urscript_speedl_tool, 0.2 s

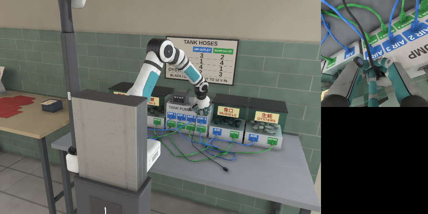R 281 575 1506, 17 87 46, 18 -49 85, 11, tips 0 -11 145, 12 -4 146, 15 10 146, -10 5 145, -14 -7 146. Base. Camera 751, 1 34 94, 100 -2 0

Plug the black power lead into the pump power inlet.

speedl(in_tool([0.007, -0.036, -0.013, 0.04, 0.01, 0.01]), a=5)
rq_move(255)
set_thumb([0.000, 0.005, 0.001])
set_index([-0.012, -0.002, -0.005])
set_middle([-0.006, -0.005, -0.002])
set_ring([0.005, -0.005, -0.003])
set_little([0.000, 0.000, 0.000])
set_base([0.002, 0.000, 0.00])
